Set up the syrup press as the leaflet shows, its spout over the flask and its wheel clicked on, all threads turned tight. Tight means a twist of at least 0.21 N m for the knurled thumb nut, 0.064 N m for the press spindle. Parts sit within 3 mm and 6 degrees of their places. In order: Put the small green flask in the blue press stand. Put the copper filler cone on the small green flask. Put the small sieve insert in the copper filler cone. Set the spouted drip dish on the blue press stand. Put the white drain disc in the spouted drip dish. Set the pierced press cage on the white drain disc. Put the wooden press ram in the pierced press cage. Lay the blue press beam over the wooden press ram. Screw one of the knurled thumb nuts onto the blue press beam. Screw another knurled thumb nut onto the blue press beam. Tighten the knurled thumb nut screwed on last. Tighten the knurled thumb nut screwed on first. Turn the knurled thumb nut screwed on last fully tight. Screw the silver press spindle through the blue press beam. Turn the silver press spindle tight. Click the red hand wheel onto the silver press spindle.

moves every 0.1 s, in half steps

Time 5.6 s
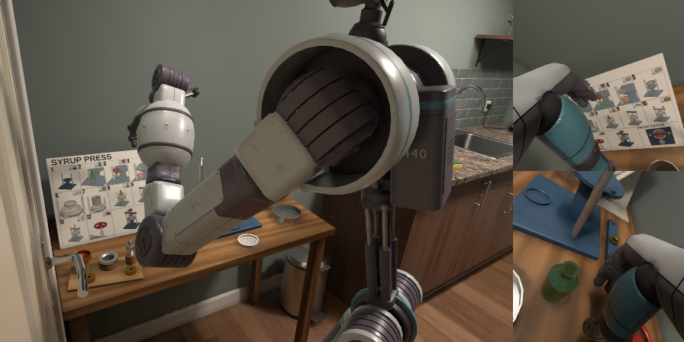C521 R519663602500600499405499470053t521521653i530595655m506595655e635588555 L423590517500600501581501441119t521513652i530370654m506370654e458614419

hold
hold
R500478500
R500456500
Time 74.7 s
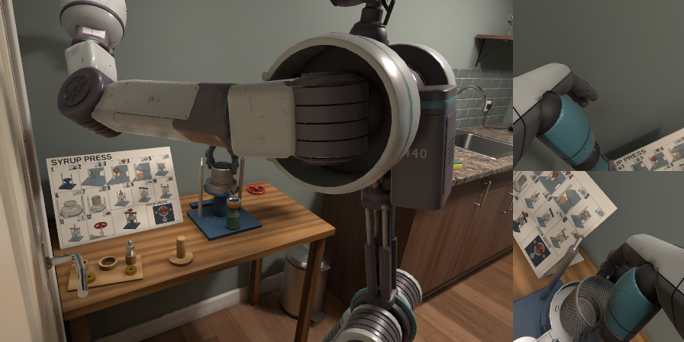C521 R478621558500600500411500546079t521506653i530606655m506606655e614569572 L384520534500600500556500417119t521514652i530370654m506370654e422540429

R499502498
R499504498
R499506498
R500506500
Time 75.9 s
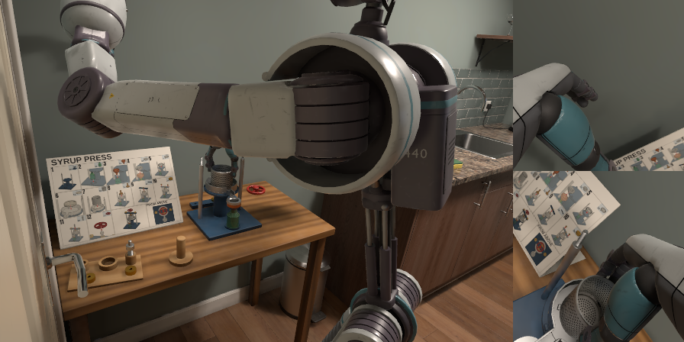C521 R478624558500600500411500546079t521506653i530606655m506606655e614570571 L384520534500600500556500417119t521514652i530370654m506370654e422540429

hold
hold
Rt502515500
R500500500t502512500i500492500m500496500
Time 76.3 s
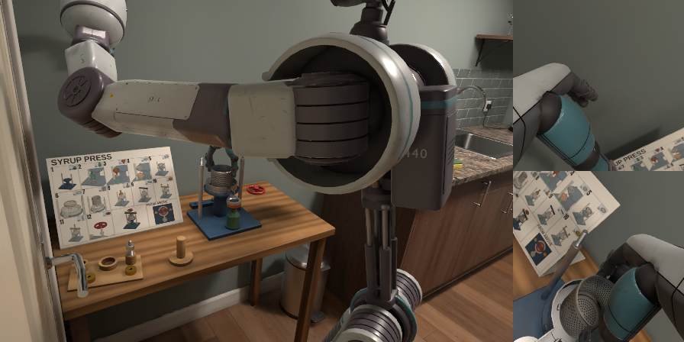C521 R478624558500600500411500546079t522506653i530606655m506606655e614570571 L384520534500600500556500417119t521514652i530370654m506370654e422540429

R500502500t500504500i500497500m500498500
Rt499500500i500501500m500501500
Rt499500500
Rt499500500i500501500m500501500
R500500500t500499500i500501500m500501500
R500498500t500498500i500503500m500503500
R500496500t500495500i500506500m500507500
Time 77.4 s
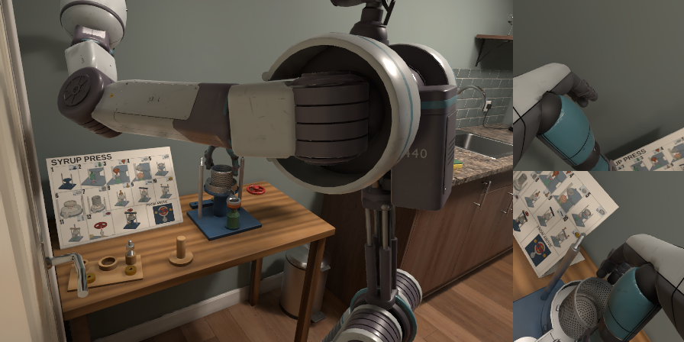C521 R478622558500600500411500546094t521500653i530614655m505615655e614570572 L384520534500600500556500417119t521514652i530370654m506370654e422540429

R500462500
R500472500
R500488500
hold
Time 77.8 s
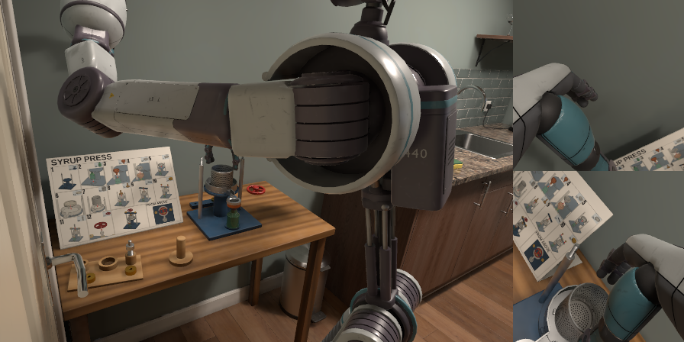C521 R478616558500600500411500546093t521501653i530615655m505615655e614568572 L384520534500600500556500417119t521514652i530370654m506370654e422540429

hold
R484474490t501501500i500499500m500499500
R462450477t501505500i500496500m500495500
R437448456t500508500i500493500m500492500
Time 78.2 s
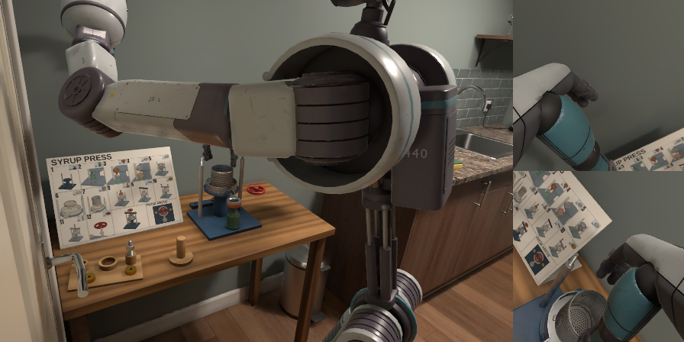C521 R475611556500600500411500546090t521502653i530613655m505613655e609569573 L385520534500600500556500417119t521514652i530370654m506370654e422540429

R423468439t500510500i500490500m500490500e396528501
R423496421t500511500i500490500m500490500e394536492
R434516412t500511500i500489500m500489500
R456540407t500510500i500489500m500489500
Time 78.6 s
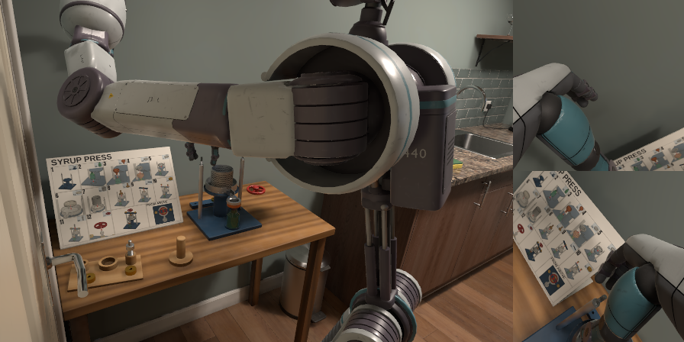C521 R460609541500600500411501546064t522515653i530600655m505600655e589576571 L384520534500600500556500417119t521514652i530370654m506370654e422540429

R471556407t500509500i500489500m500489500
R483566408t500509500i500489500m500489500
R486566408t500509500i500494500m500494500e462552467
R490570407t500503500i500499500m500499500e465550464
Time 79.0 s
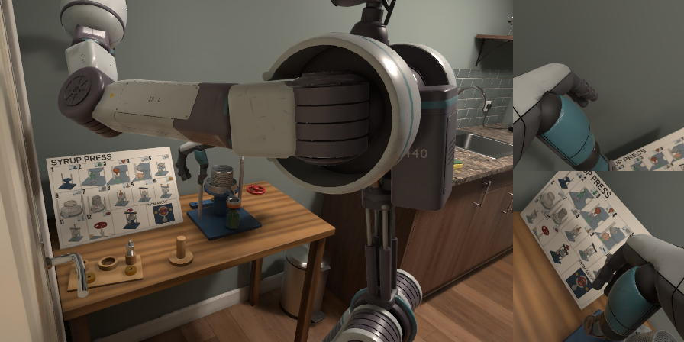C521 R455621522500600500411500546040t522527653i530587655m505587655e579587565 L384520534500600500556500417119t521514652i530370654m506370654e422540429

R491570408t500502499i500496499m500497499e465552461
R493570407t499500500i500497500m500498500e467556457
R491566408t500503500i500498500e466556453
R493564407t500504500i500498500m500499500e466554450
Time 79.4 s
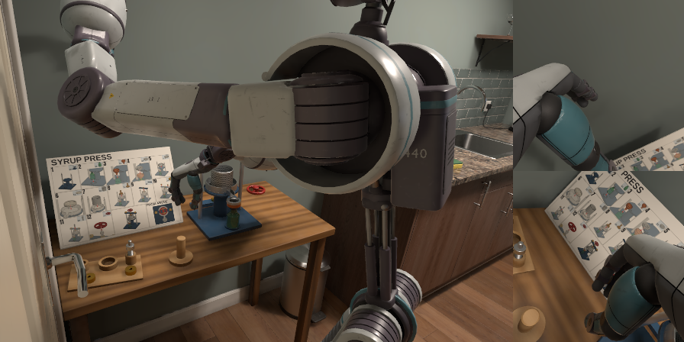C521 R453635503500600500411500546036t521529653i530584655m505585655e571598556 L384520534500600500556500417119t521514652i530370654m506370654e422540429

R494560406t500501500i500501500e468552449
R498552413t500501500i500499500e472546453
R499536430i500501500e476534462
R499520462
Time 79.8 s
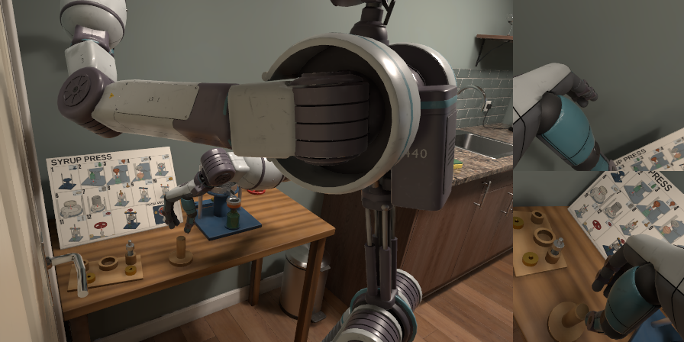C521 R453646486500600500411500546033t521531653i530584655m506585654e565608546 L384520534500600500556500417119t521514652i530370654m506370654e422540429

hold
R500500500
hold
R500504500
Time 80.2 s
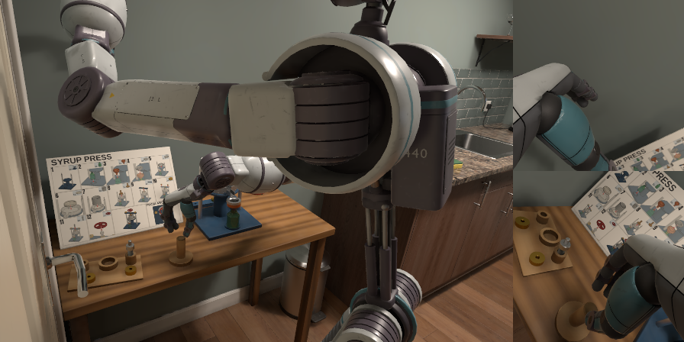C521 R453647484500600500411500546033t522531653i530585655m506584654e564608545 L384520534500600500556500417119t521514652i530370654m506370654e422540429

R504520502
R505538503498500501500
R505544503
R501538502
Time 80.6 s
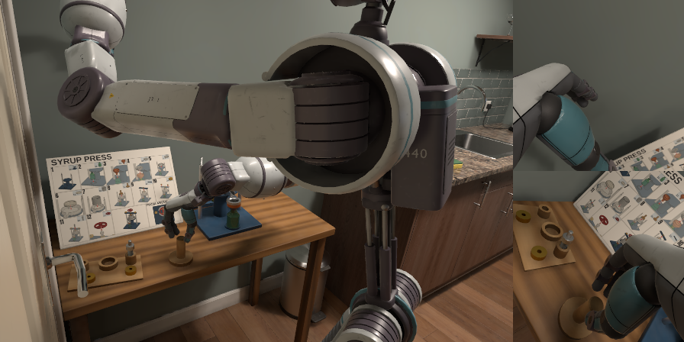C521 R453653484500600499411500546033t522531653i530585655m506584654e568610544 L384520534500600500556500417119t521514652i530370654m506370654e422540429

R500522500
hold
hold
hold
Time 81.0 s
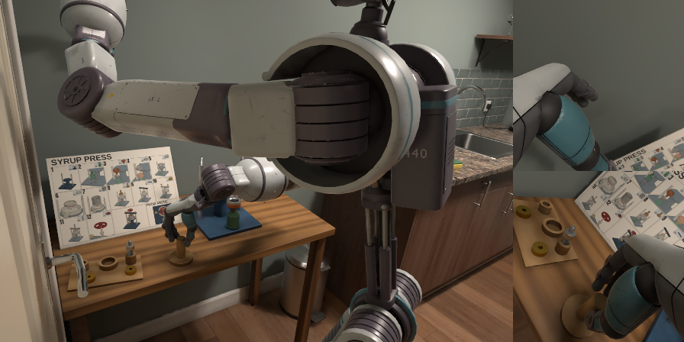C521 R453656484500600499411500546033t522531653i530585655m506584654e568611544 L384520534500600500556500417119t521514652i530370654m506370654e422540429

Rt500501500i500498500m500498500
Rt500505500i500495500m500495500
Ri500495500m500495500
Rt500504500i500495500m500495500
Rt500504500i500495500m500495500
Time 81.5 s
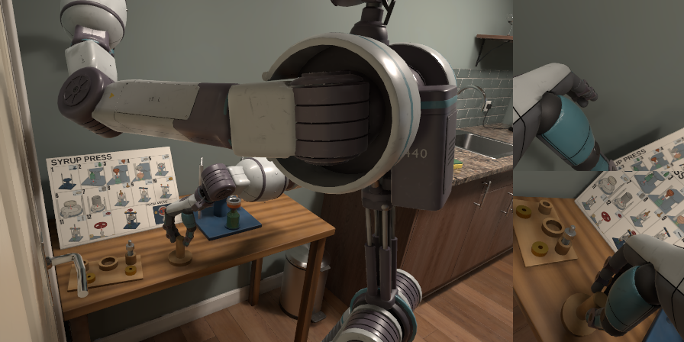C521 R453656484500600499411500546024t522535653i530580655m506579655e569611544 L384520534500600500556500417119t521514652i530370654m506370654e422540429

Rt500499500i500498500m500495500
Ri500500499m500495500
Rt500504499i500497499m500499499
Rt501511498i500494499m500499499
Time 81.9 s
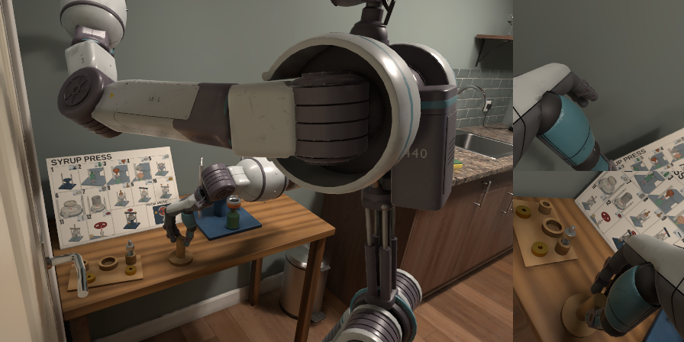C521 R453656484500600499411500546021t522535653i530577654m505575655e568611544 L384520534500600500556500417119t521514652i530370654m506370654e422540429

Rm500500499
R501496502t500510498i500494499m501498499
R501476504i499493498e493488511
R503450510e491480518
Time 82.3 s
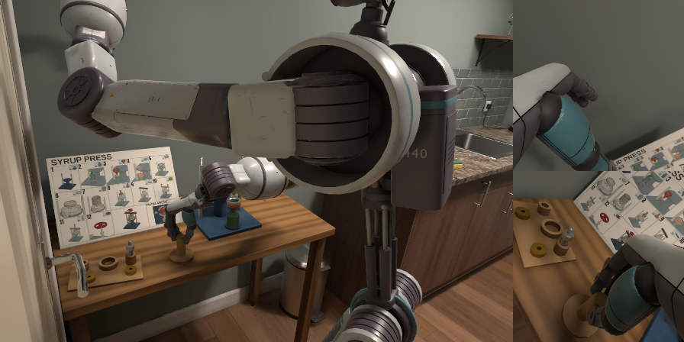C521 R454652485500600499411500546019t521537653i530577655m506576655e568610544 L384520534500600500556500417119t521514652i530370654m506370654e422540429

R513424528t501510497m500496498e502468530
R526412546t502511497i500492497e517458543
R533410561t502513496e528450549
R535414567500502500500t502514496i500491497e534448550
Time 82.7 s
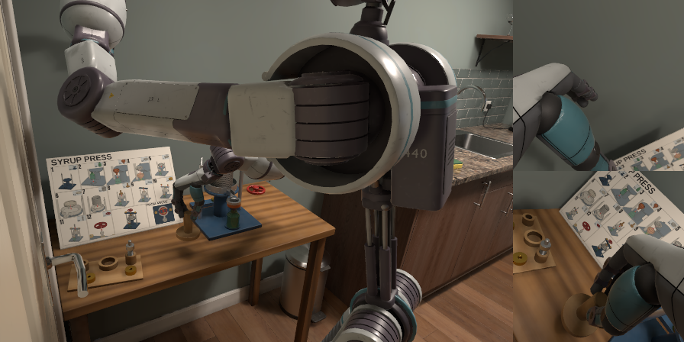C521 R459635495499600500411500546019t521537653i530577654m506576654e571603552 L384520534500600500556500417119t521514652i530370654m506370654e422540429

R535418570e539446550
R535418573e541442549
R533418574
R533420574
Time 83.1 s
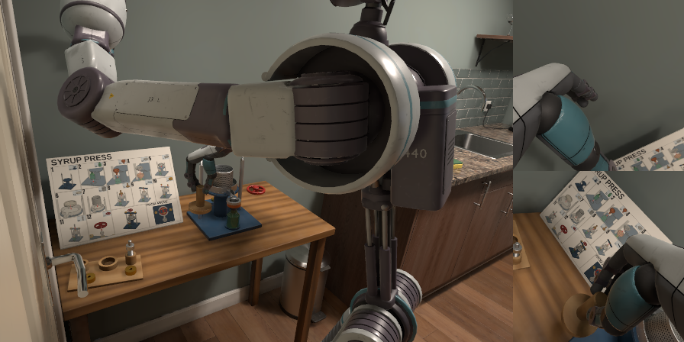C521 R466618510499600500411499546019t521537653i530577654m506576654e580591563 L384520534500600500556500417119t521514652i530370654m506370654e421540429

R533424577
R534426578502500499500
R534428584e558432535
R533432587e563430531
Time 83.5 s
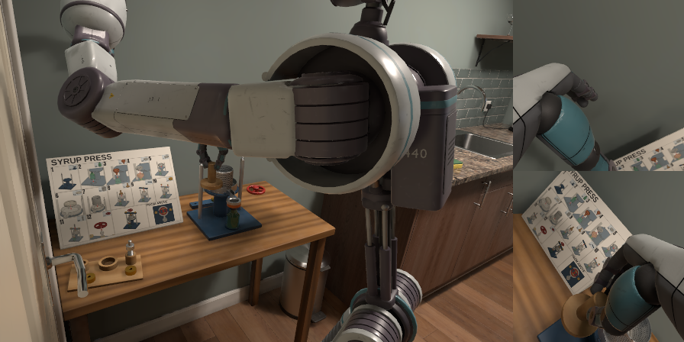C521 R473603526499600500411499546019t521537653i530577654m506576654e592579570 L384520534500600500556500417119t521514652i530370654m506370654e421540429

R533440592e569434526
R531454597e571442519
R526474603e571450511
R519492607e564460504
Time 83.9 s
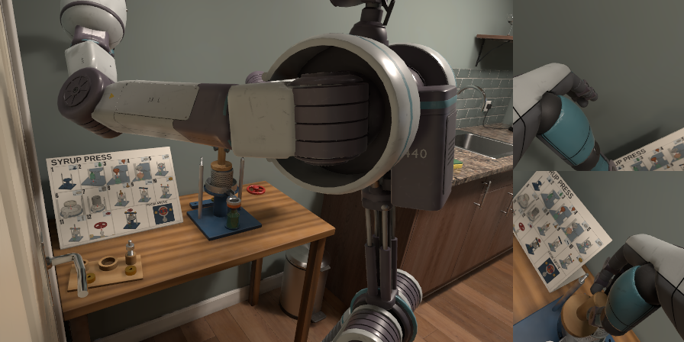C521 R478596544500600500411499546019t521537653i530577654m506576654e606566574 L384520534500600500556500417119t521514652i530370654m506370654e421540429

R507516593e544478500
R496532571e524494498
R492524538
R494508515
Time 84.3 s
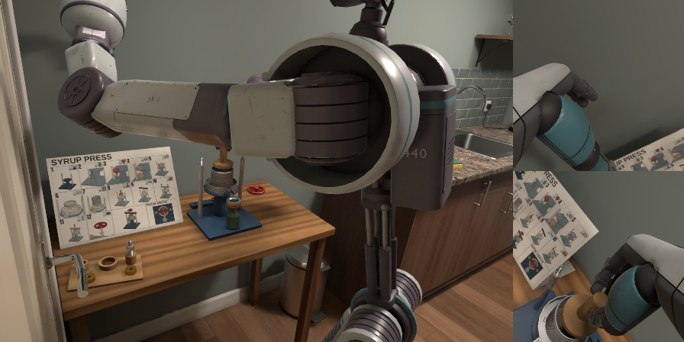C521 R478599559500600500411500546019t521537653i530577654m506576654e613563574 L384520534500600500556500417119t521514652i530370654m506370654e421540429

hold
hold
R500498497
hold
